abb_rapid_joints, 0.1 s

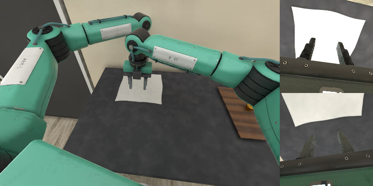R joints 92 -6 -85 78 -89 94 -111, 525 186 122, -1 1 -100, 26 -97 -1, 53. L joints 97 33 -95 73 95 -90 54, 717 238 120, 1 0 -100, 25 -97 0, 52. Torso joints 526. Base. Head 20 46. Camera 131 32 518, 65 24 -72, 34 -94 0
T_ROB_R: MoveAbsJ [92.2,-6.4,-85.4,77.7,-88.6,93.8,-110.8], vmax, fine, tool0;
T_ROB_R: g_MoveTo 53.3;
T_ROB_L: MoveAbsJ [97.0,33.4,-94.9,73.1,95.1,-90.3,53.7], vmax, fine, tool0;
T_ROB_L: g_MoveTo 52.0;
Set_torso [525.7];
Set_base [0.0,0.0,0.0];
Set_head [20.1,45.8];

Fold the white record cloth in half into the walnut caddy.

T_ROB_R: MoveAbsJ [92.2,-6.2,-85.4,77.9,-88.6,93.7,-110.7], vmax, fine, tool0;
T_ROB_L: MoveAbsJ [97.0,33.3,-95.0,73.1,95.1,-90.3,53.8], vmax, fine, tool0;
Set_base [-3.1,9.7,0.0];
